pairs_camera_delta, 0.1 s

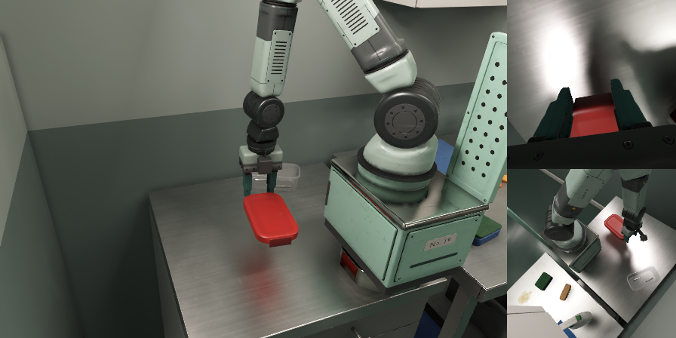R 13 57 999, -4 86 51, 97 -9 23, 49. Camera 1541, 3 -86 -50

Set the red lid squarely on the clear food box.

position x=+7 y=-14 z=+18 rotation rx=-0.5 ry=+12.3 rz=+7.2 grip=-10
